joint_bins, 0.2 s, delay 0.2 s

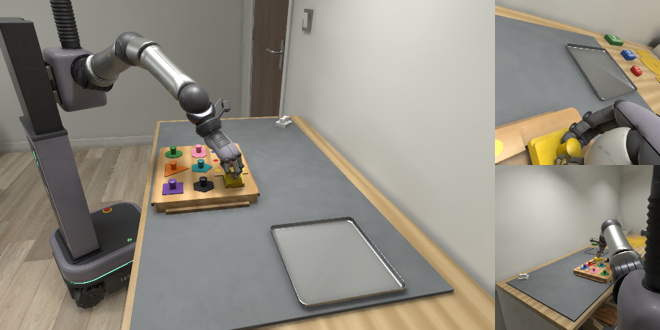R joints 164 59 -80 51 22 -37 0, 175 -781 871, 23 8 -97, -3 -100 -9, 10, tips 13 27 104, 20 50 105, 5 50 105, -9 35 50. Torso joints 640. Base. Camera -240 -1283 1250, 60 64 -48, 75 -67 3

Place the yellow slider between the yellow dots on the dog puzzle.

105 118 135 143 128 143 131 0 128 128 128 128 128 128 128 128 128 128 128 128 128 128 128 128
